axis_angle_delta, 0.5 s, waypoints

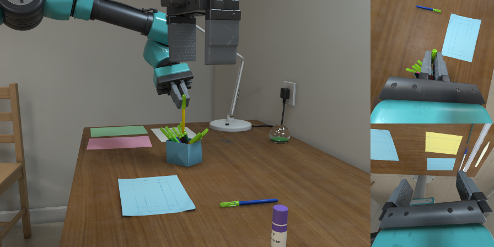R 637 -314 316, 0 0 -100, 0 -100 0, 94. L 818 124 186, 2 -74 -68, -98 11 -15, 9. Camera 407 -750 327, 42 88 -21, 90 -43 0

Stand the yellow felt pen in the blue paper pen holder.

left position: 0.0 0.5 -0.8; rotation: -0.44 0.51 0.74 7.7; gripper: 0.0
